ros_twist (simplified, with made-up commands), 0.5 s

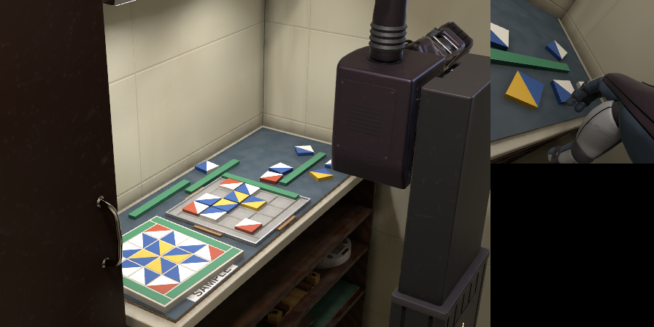R 298 -428 64, 8 -8 -99, 65 -75 12, 56, tips 13 5 105, 20 73 106, 5 73 105, -9 34 56, -18 33 50. Base. Camera -461 1261 933, 49 -76 -43, -84 -55 1

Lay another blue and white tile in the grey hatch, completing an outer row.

twist: {linear: {x: 0.109, y: -0.108, z: -0.011}, angular: {x: 0.14, y: 0.06, z: -1.06}}
gripper: {position: 0.056}
thumb: {thumb_x: 0.000, thumb_y: 0.000, thumb_z: 0.000}
index: {index_x: 0.000, index_y: 0.000, index_z: 0.000}
middle: {middle_x: 0.000, middle_y: 0.000, middle_z: 0.000}
ring: {ring_x: 0.000, ring_y: 0.000, ring_z: 0.000}
little: {little_x: 0.000, little_y: 0.000, little_z: 0.000}
cmd_vel: {linear: {x: 0.000, y: 0.000}, angular: {z: 0.000}}
